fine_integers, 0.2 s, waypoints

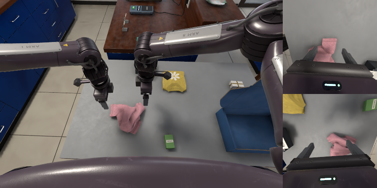R 485 -20 148, 0 0 -100, -100 0 0, 110. L 457 168 139, 0 0 -100, 100 0 0, 83. Base. Head 0 57. Camera 126 1 703, 54 0 -84, 0 -100 0
48491,-2022,14782,-22163,22255,-49,11000,45705,16843,13895,22194,22214,-40,8325,0,0,0,-15,9996

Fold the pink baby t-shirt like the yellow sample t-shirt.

48491,-2016,14772,-22165,22255,-45,11000,46530,16014,11506,22203,22103,45,6425,0,-1,0,-64,9994
